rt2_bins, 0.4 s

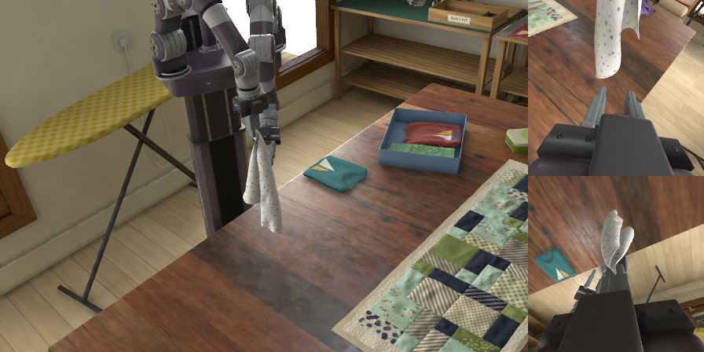R 480 -82 423, 1 1 -100, 10 -99 -1, 4. L 345 3 211, 66 -47 -58, -58 -81 0, 34. Base. Camera 1784 -618 1214, -76 32 -56, 44 89 -9

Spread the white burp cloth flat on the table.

0 131 129 128 128 129 96 255 132 125 131 123 121 122 162 128 128 128
